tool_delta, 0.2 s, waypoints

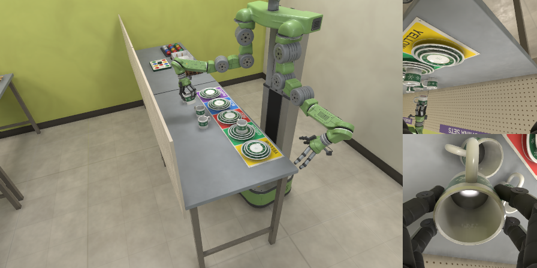R -154 938 1663, 25 94 -25, 82 -34 -46, 53, tips 19 -35 146, 18 34 146, -18 33 146, -18 -34 146. L 444 945 1012, -62 74 26, -39 0 -92, 126, tips 19 101 127, 18 -102 129, -18 -102 128, -18 102 129. Base. Camera 1919, -4 61 79, 100 7 0

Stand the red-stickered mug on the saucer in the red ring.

R467537519505501486485t499515497i500476494m500478494r500523494 L500500500t500500500i500500499m500500499r500501499 B500500500
